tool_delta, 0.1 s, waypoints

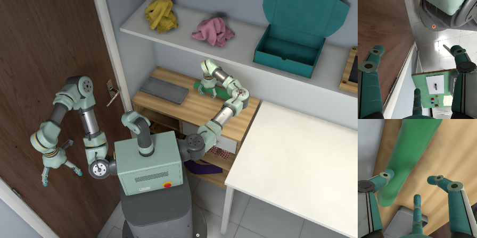R 110 1521 1388, 4 100 8, -47 9 -88, 68, tips 0 -62 147, 28 16 147, -28 16 147. L -561 1233 708, -7 100 2, 98 7 -17, 142, tips 0 82 147, 71 -41 147, -71 -41 147. Base. Camera 1579, -4 79 62, 100 5 0

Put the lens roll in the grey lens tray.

R497464523500500500499t500501500i500501500m499501500 L500500500500501499500 B500500500
